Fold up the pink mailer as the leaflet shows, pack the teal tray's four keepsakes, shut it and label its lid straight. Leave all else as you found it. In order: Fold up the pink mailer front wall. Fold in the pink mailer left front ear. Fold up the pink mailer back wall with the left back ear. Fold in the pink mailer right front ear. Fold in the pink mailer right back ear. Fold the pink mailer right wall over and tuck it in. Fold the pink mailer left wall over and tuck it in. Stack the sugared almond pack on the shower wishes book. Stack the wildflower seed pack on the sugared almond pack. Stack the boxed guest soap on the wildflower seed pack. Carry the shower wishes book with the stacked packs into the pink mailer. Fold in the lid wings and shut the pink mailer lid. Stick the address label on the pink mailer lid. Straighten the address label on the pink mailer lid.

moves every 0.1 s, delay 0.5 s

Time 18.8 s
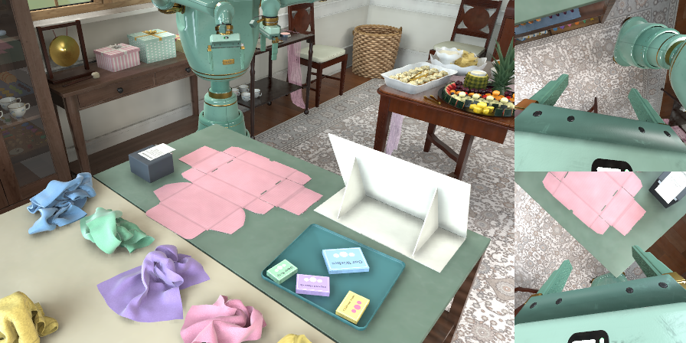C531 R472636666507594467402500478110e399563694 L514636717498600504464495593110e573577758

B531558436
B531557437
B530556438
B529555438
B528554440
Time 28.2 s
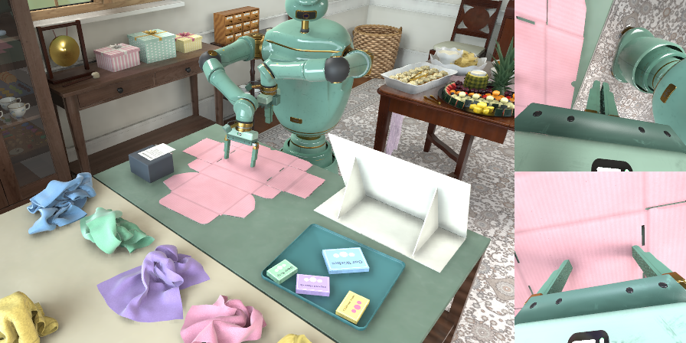C531 R484710615489598481415500552110e453634683 L513689662503600503552496585004e568619618

R501513487500503500500
R500513495
R500510499
R499510503
R500510507500499500500
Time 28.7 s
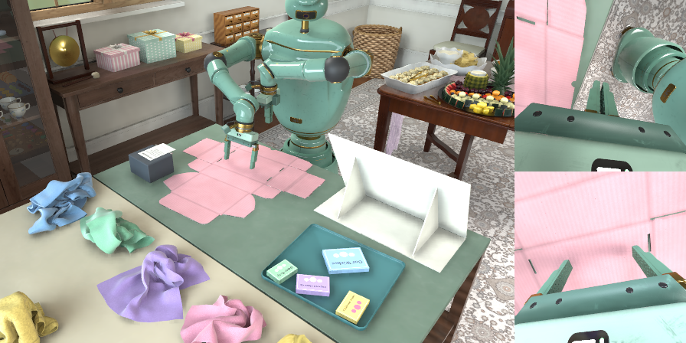C531 R484707608488598483418500557110e460635678 L512689662503600503552496585004e568619618

R500510514500496500500e487494506
R500510520501495500500
R500511522501495500500
R500511521501494500500
R500511518502495499500
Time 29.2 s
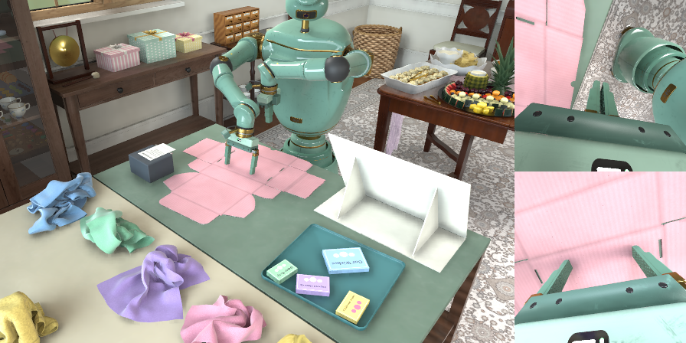C531 R484710603488598483420500561110e464638676 L513689662503600503552496585004e568619618

R500511515502497499500
R500511510
R500511506502499499500
hold
hold
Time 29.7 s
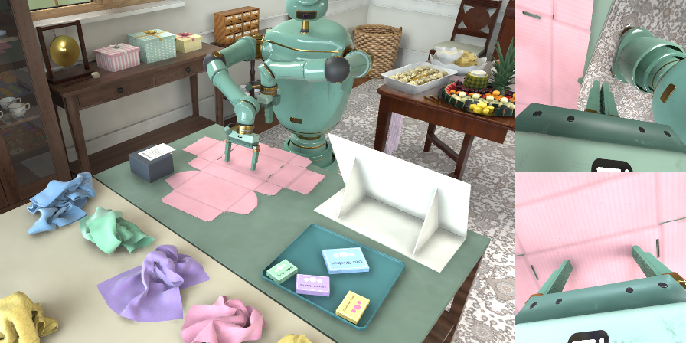C531 R484710609488597481417500555110e457634680 L513689662503600504552496585004e568619618

R500511503 L511515491
R500511501 L522529483500501500500
L527534479
L525534480501502500500
L517531486
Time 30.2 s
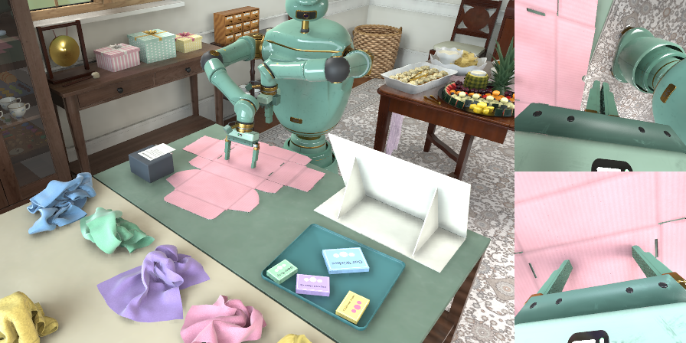C531 R485710613489598481415500552110e455634682 L513689662503600503552496585004e568619618

L509527493
L503522497
L500516499
L500510499
L500505499
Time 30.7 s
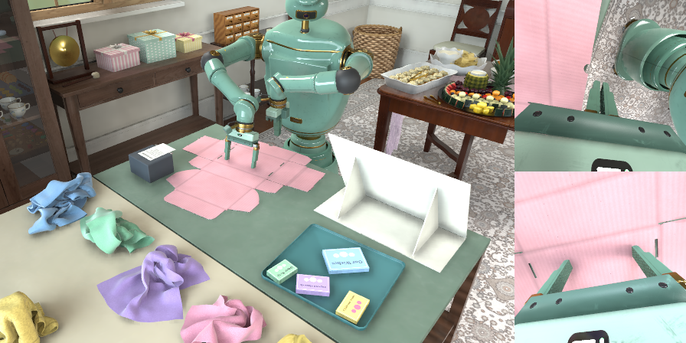C531 R485710613489598482415500552110e455634682 L523702654503600504554495584004e579629612

hold
L499502500
hold
hold
hold
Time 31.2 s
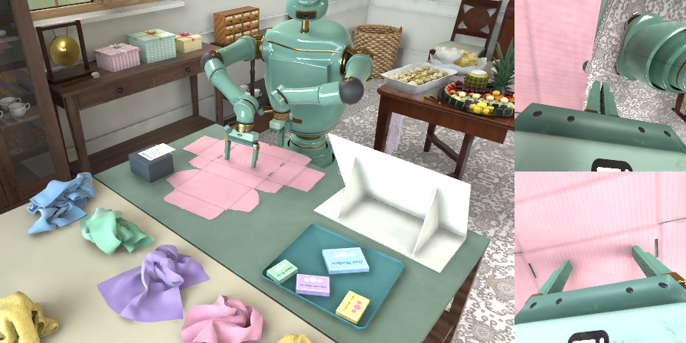C531 R485710613489598482415500552110e455634681 L525712652503600504554495584004e581636611

hold
hold
L500502500
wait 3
R500512501 L495500497
R500513501 L491499495499500501500
L492499494
L495500493
L497499495
L498497497
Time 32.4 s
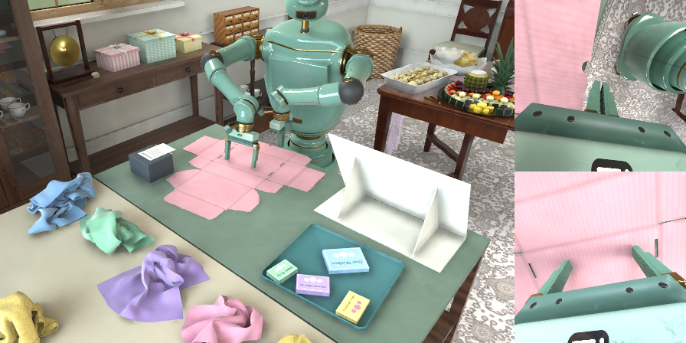C531 R485710613489598482415500552110e455634681 L525712652503600504554495584004e581637611

L498494496499500501500
L498492496497500502500
L497489495493500504500
L497488494491500506500
L496487493488500508500
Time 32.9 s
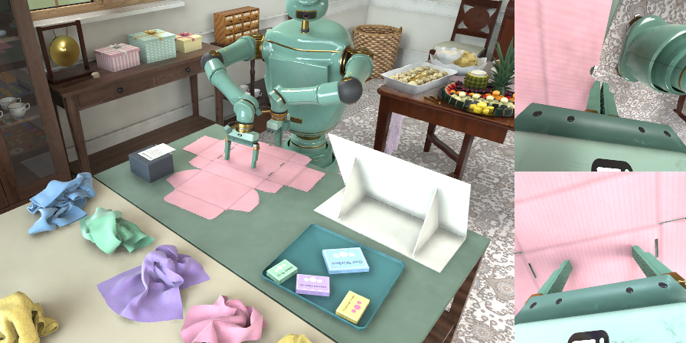C531 R485710613489598482415500552110e455634681 L523711650502600504554496584003e580636611

L495487492486500509500
R500513501 L494488490484500510500
L493489489483500511500
L491489486484499513500
L490490484487499516500e504496500
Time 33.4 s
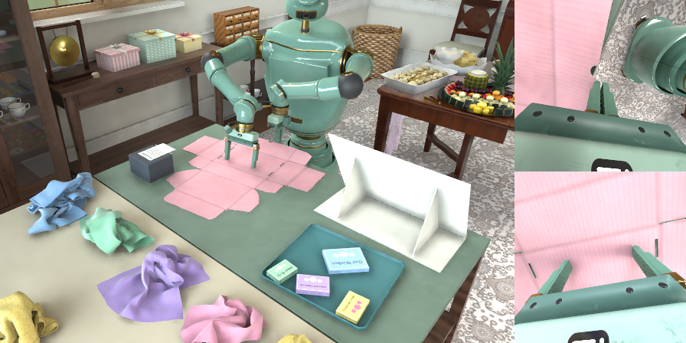C531 R485710613489598482415500552110e455634681 L522706650497600496554505584003e580631611

L488493482489499518500e510505496
L487497480491498519500
L486500478492497519500
L485502477493497520500
L484505477494496521500
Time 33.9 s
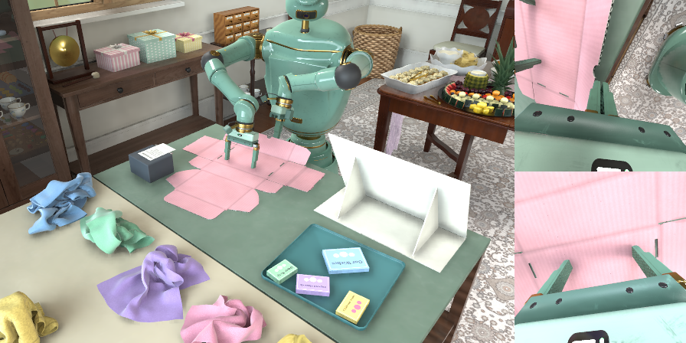C531 R485710613489598482415500552110e455634681 L519699646478593469550537578003e577623613

L484508477494495521500
L486511478494494519500
L488513480495494517500
L492514482496495515500
L499513484499497509500
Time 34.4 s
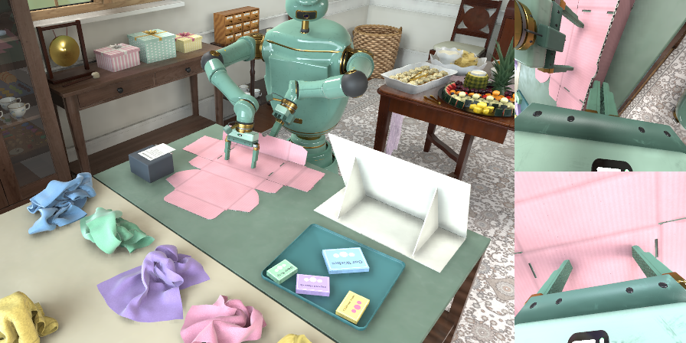C531 R485710613489598482415500552110e455634681 L513696636451574455530563571003e584631610

L517507490507503492500e518474495
L535501496515508476500e529439492
L545498498519509471500e535432497
L548500498520506474500e537444503
L550508494519498481500e539465505
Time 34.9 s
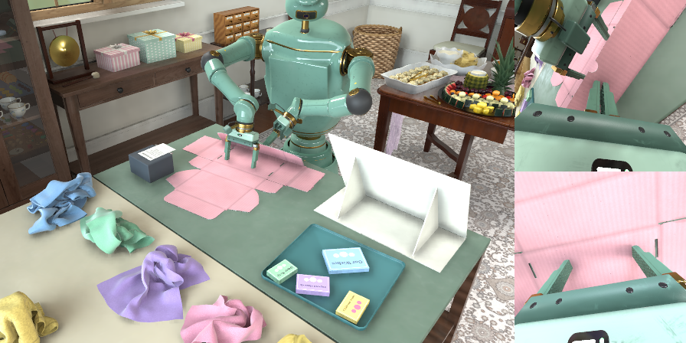C531 R485710613489598482415500552110e455634681 L506700627434549444500575566004e589647610

L552515489517491487500e545491506
L553518486516487490500e553506507
L548517485516486492500e550513510
L523507480515483496500e530507507
L497496474515479502500
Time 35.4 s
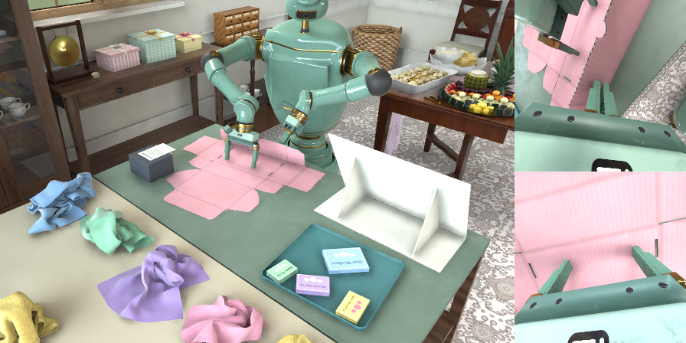C531 R485710613489598482415500552110e455634681 L524701625451580466529552580004e605625608

L482492472517477504500
L477492472518478504500
L474492480520477502500
L471492491523476500500
L469493503525475498500
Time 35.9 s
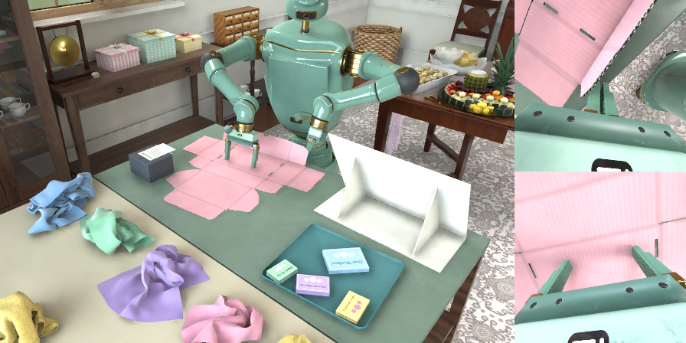C531 R485710613489598482415500552110e455634681 L547707617470594483514522597004e628627612

L468493513524476497500
L472495521522477496500
L478498525519478495500
L485501529515480495500e484493500
L491504532512483495500e489491501
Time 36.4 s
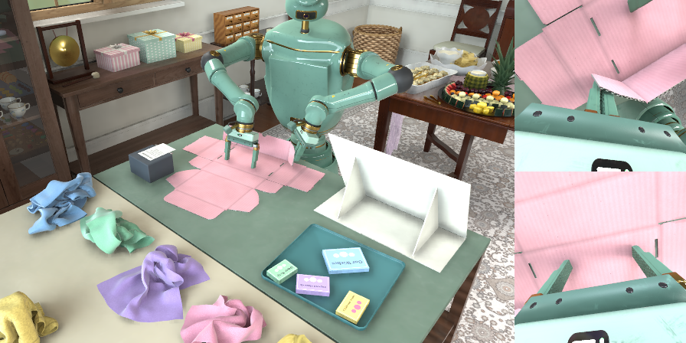C531 R485710613489598482415500552110e455634681 L535701606469595504471486595004e619625610

L493505532510487496500e490493501
L493505529508491496500e489494501
L495504518505495497500e491495501
hold
hold
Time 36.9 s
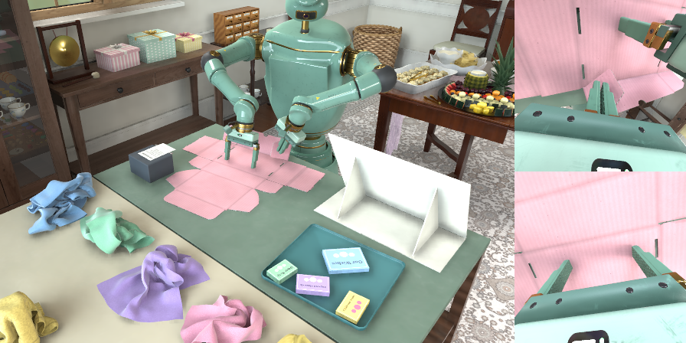C531 R485710613489598482415500552110e455634681 L522699618470592527433460563003e606624608

hold
hold
hold
hold
L499503499
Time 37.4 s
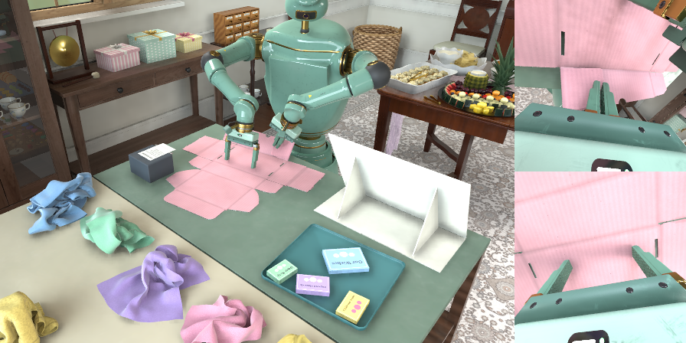C531 R485710613489598482415500552110e455634681 L519700630471590532422458547004e601621609

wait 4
L501501496
L506497481498500498500
L513492465495500496500
L519482463493500493500
L522475466491500490500
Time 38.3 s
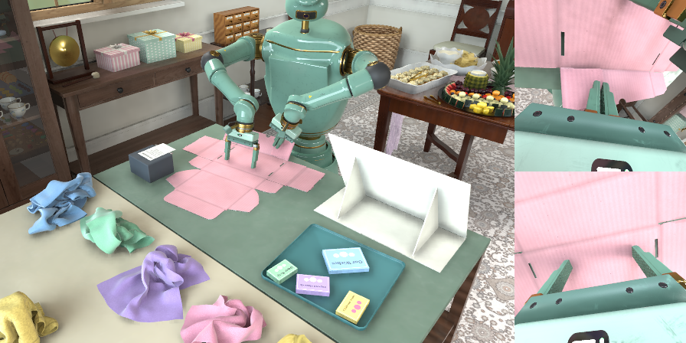C531 R485710613489598482415500552110e455634681 L519700630471590533423458547004e601622609

L520474465489500489500e505478506
L516480460489500489500e497485504
L507493449489500490500
L498506440490500491500
L494513438491500492500e471517497
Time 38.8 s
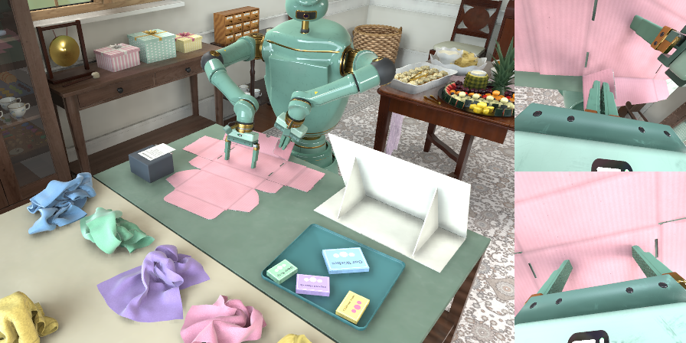C531 R485710613489598482415500552110e455634681 L526694617477594525420467550004e604618609

L494520441491500493500e469524497
L493531448493500495500
L491540456495500496500
L492542469496500497500
L494539481497500498500
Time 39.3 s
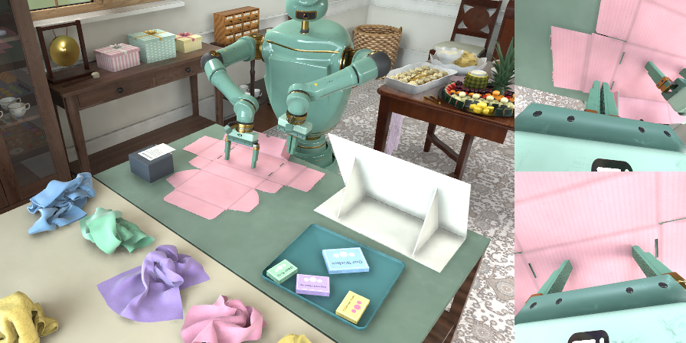C531 R485710613489598482415500552110e455634681 L531688591495600507416492554004e600613610

L496530491
L498520497
L499511499
L499506499
L499506499
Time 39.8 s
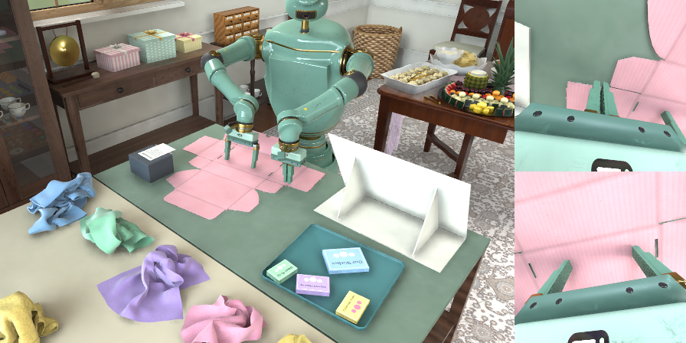C531 R485710613489598482415500552110e455634681 L527704568503600499416503554004e583630610

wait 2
L494504500
L490502502
L489502504
L491502504
L495500502
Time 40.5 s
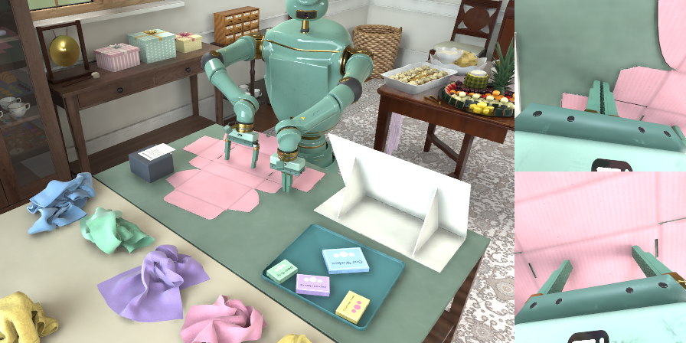C531 R485710613489598482415500552110e455634681 L527710567503600497416504554003e579636611

L496497501501500502500
L495493502504500506500
L494489502506500510500
L492485504510500515500
L489482506513500520500
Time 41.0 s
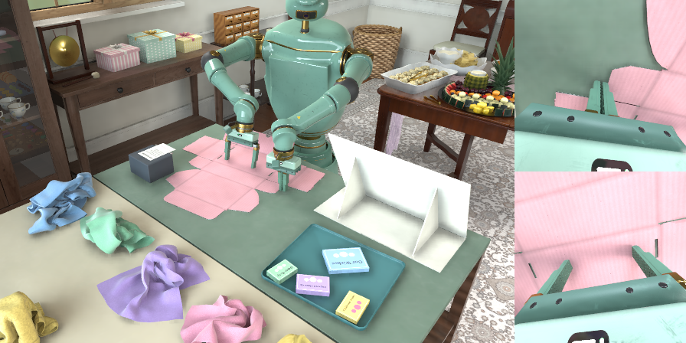C531 R485710613489598482415500552110e455634681 L524710568504600497416505554003e577637612

L484481509514500522500
L478482513513501521500e514510497
L473489516511501517500e505514499
L469498519509500513500e498516501
L467508520507500509500e491517503
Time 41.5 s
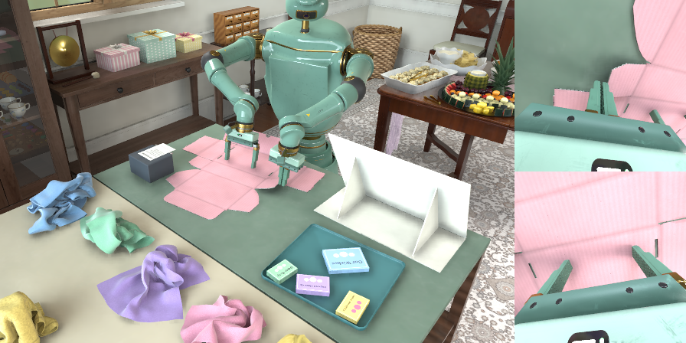C531 R485710613489598482415500552110e455634681 L522704569488599508417486554003e582635610

L470511518504500506500
L475516516502500503500
L480519512
L486520508499500499500
L490519506498500497500
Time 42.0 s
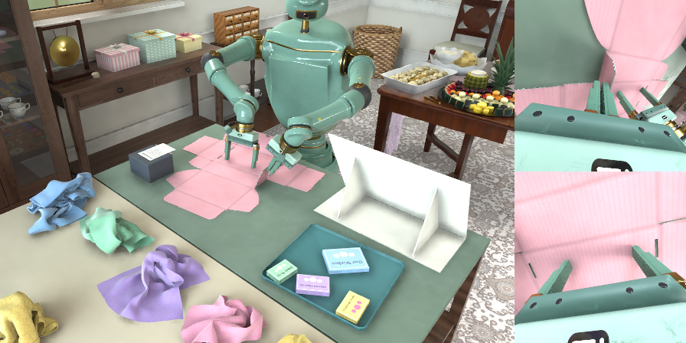C531 R485710613489598482415500552110e455634681 L510697577459587526427451548004e588641609

L494514503
L497509501
hold
L500501499499500499500
L504487496495500492500
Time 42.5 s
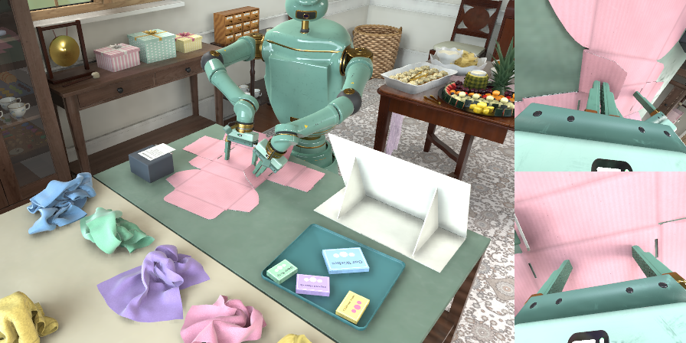C531 R485710613489598482415500552110e455634681 L499705584457586528428449547004e580647612

L509472493491502486500
L512468491488513487500
L514472490488525492500
L515475489490534495500
L514478489491539497540
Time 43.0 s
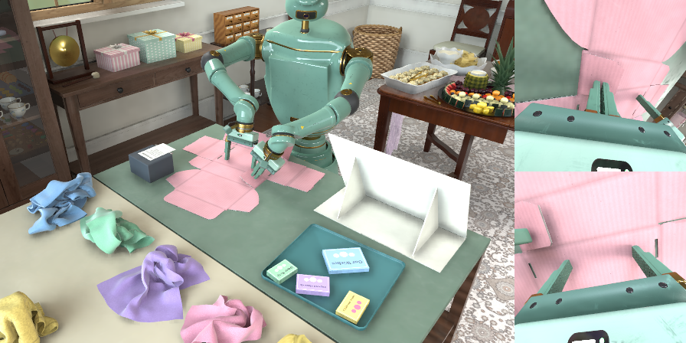C531 R485710613489598482415500552110e455634681 L499707585460588526427452548004e579648613

L509488493490543497540e485489505
L503497496489545497540e484493507
L499502498489546497540e485496506
L498503498490545497540
L498502497490544498532
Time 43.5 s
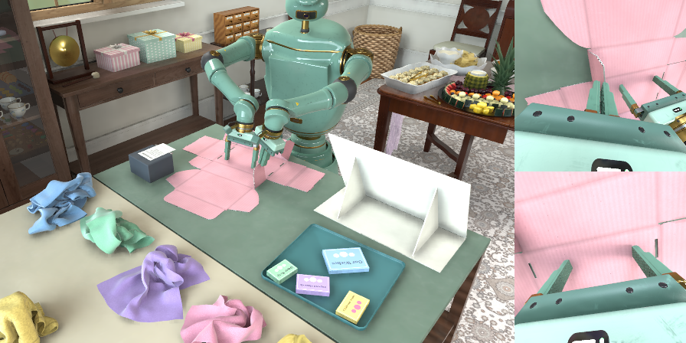C531 R485710613489598482415500552110e455634681 L506690580482597517447476581004e575637613

L498504498491542498500
L499514498494526499500
L499525499498509499500
L499531499
L499530499500500500500
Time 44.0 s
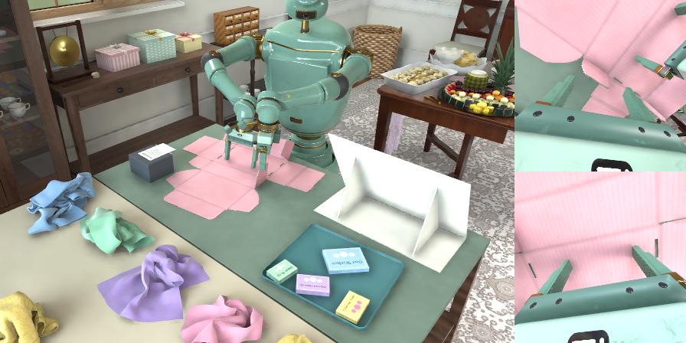C531 R485710613489598482415500552110e455634681 L507688578497600506525495597103e568634616

L500524499
L500516499
L499510499
L499505499
hold
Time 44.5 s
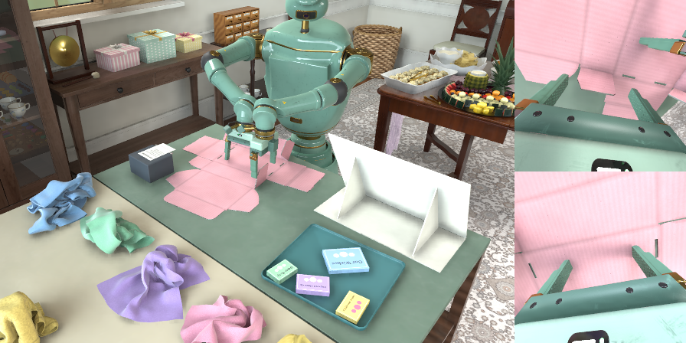C531 R485710613489598482415500552110e455634681 L507698578500600500555500584110e568639616

L500503499
hold
hold
R500514501 L500502503
L502501508500499500500
L504496509e514491492
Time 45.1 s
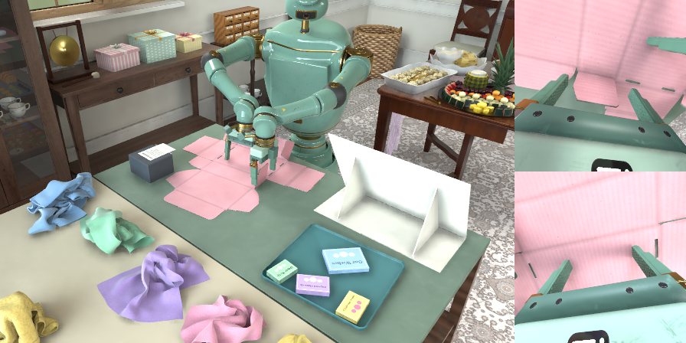C531 R485710613489598482415500552110e455634681 L507703578500600500555500584110e567643617

L505492508
L505489508
L506488510
L509486513503500498500
L511485516505501497500
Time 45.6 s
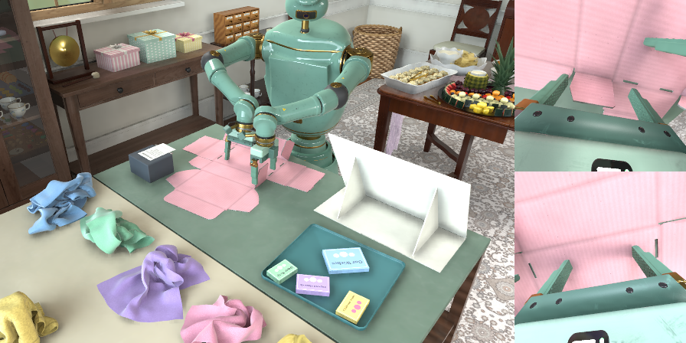C531 R485710613489598482415500552110e455634681 L507703580500600499554501584110e570643615

L513486519507501496500
L515488523508500495500
L517491526509500494500
L518494526510500494500
L517499525509500494500
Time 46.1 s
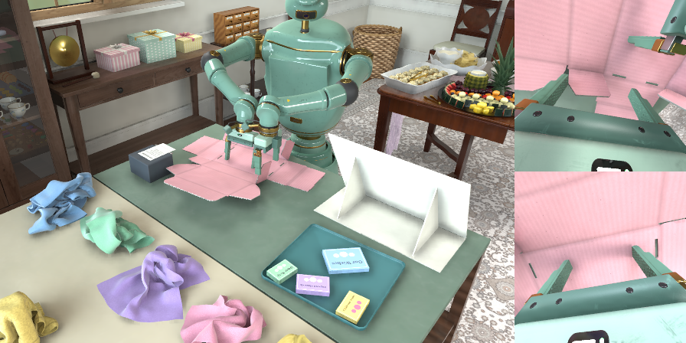C531 R485710613490598482414501551110e455634681 L510696585500600499553501585110e577638612

L516503523508501494500
L514506521507501496500
L511508517504500498500
L508510512498500501500
L504510507493500504500
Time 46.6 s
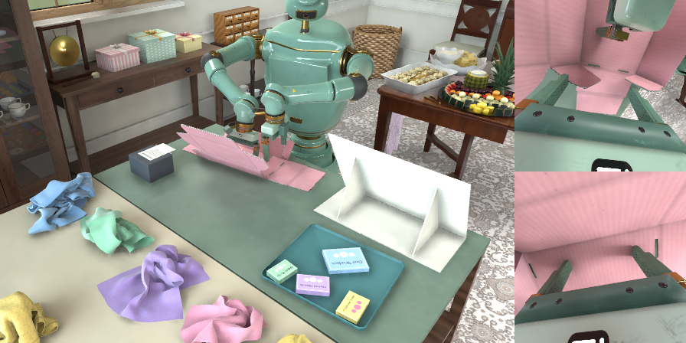C531 R485710613490598482414500551110e455634681 L518687596506599510553488584110e584632610

L499508501495500504500
L496506495498500501487
L494508490
L493510488499500500475
L493512489498500502500
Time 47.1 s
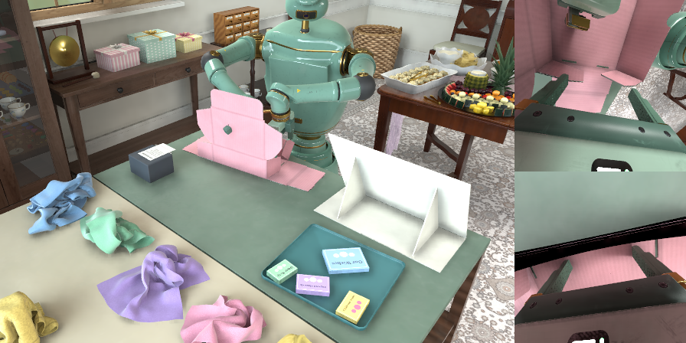C531 R485710613490598482414500551110e455634681 L524689606510598516553481583110e591632609

L494512490496500503485
L495515491495500503500
L496516493495500503489
L497516495
hold
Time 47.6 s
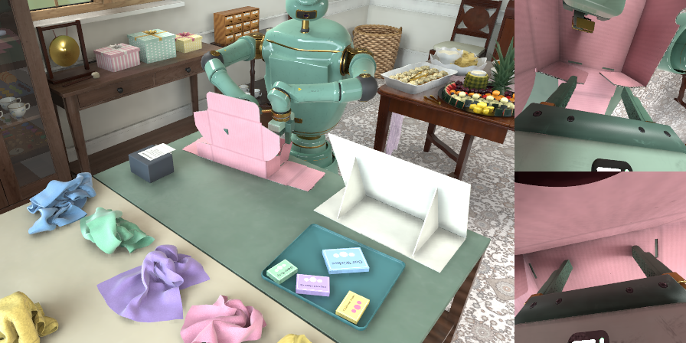C531 R485710613489598482414500551110e455635681 L523690605506599508554490584081e591633608

hold
R499498505502501499500 L499513497
R499480511504501498500
R498458515504501497500
R498450522505501497460
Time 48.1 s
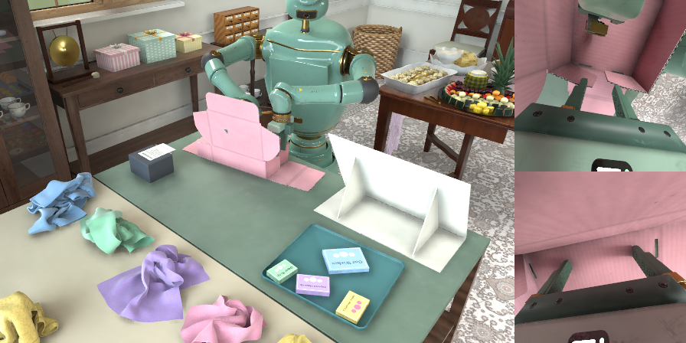C531 R485710613489598481414500551110e455635681 L521692601499600499554501584046e593635608

R496456530506501497460
R493469538506501497460
R490485548506501497460
R488497555506500497460
R487503559506500497477
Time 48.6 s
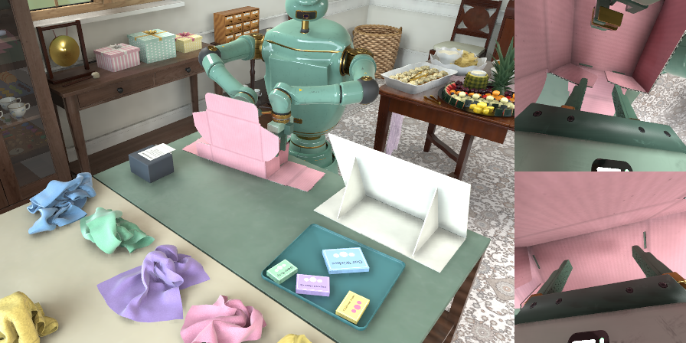C531 R484701617491598485415500552110e452628684 L521692601499600499554501584046e593635608

R488505559505500497500
R490511550505500497500
R492519539
R494529523
R493533508
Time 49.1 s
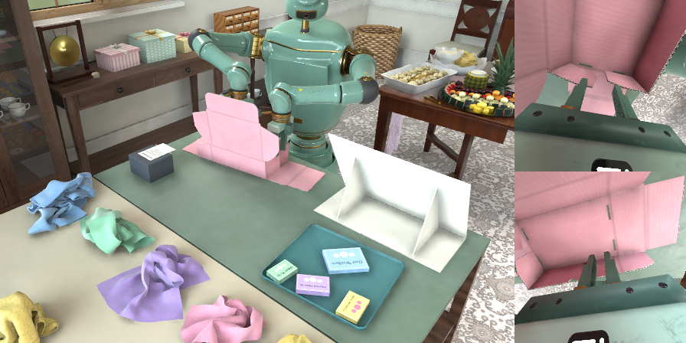C531 R481686639496600493415500553012e439616699 L521692601499600499554502584046e593635608

R483524496502500500500
R474511489
R477504480
R488502472
R501502467
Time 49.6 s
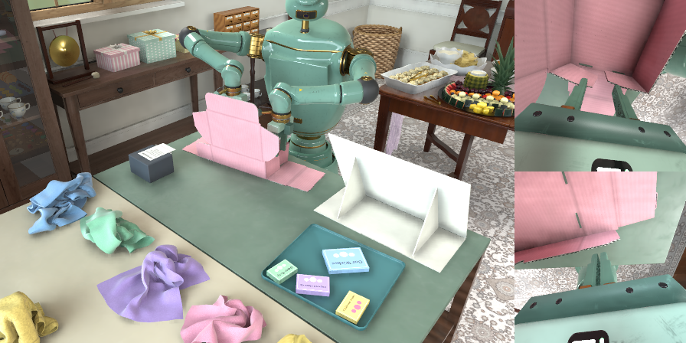C531 R476693663500600499415501553004e429619714 L521692601499600499554502584046e593635608

R511502466 L500513499
R516502466
R518502468
R523502479
R528502493
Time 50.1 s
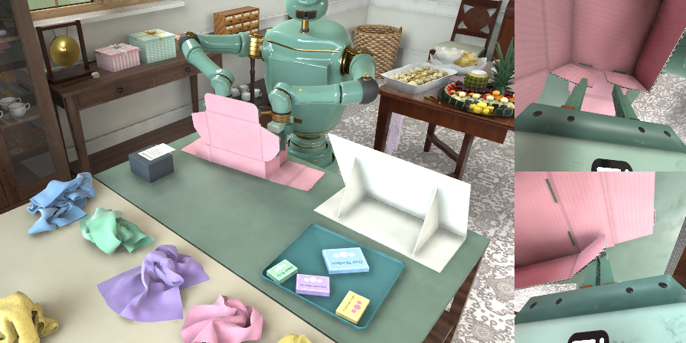C531 R467699656500600500415500553004e429624713 L521692601499600499553502584046e593635608

R528502505
R525503511
R515503508
R505502502
hold
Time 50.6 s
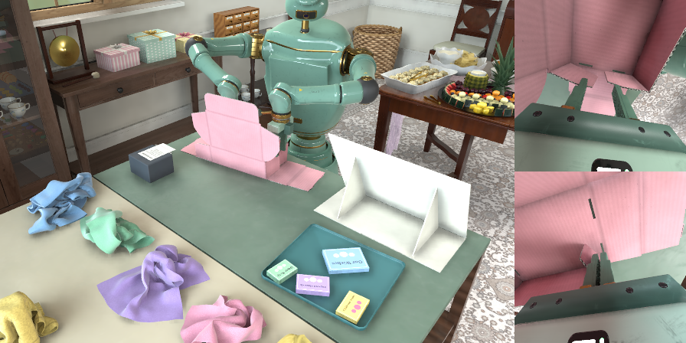C531 R476699640500600501415499553003e438625698 L521692601499600499554502584046e593635608

hold
R487487493
R472472488499500499500
R460472491495500494500
R453482497490500488500
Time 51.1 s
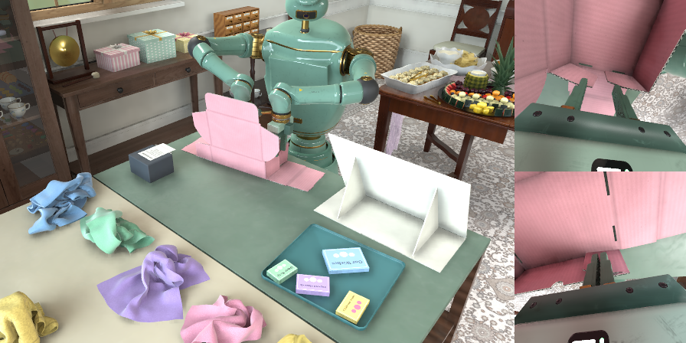C531 R486699643499600500416500553004e441623695 L521692601499600499554501584046e593635608

R444494503484500481500
R438504505479500477500
R440515498477500477500
R446522488478500479500
R454525478480500481500
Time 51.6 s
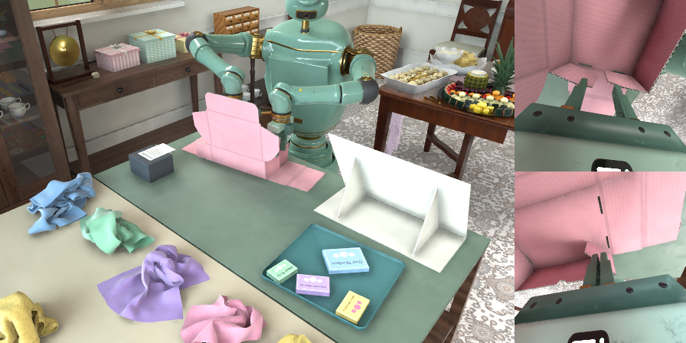C531 R476689640503600497415504553004e436620702 L521692601499600499554501584046e593635608

R462525472482501484500
R478519466487501490500
R496511463493501495500e510511469
R516504466e508501473
R528501475499501500500e504497484
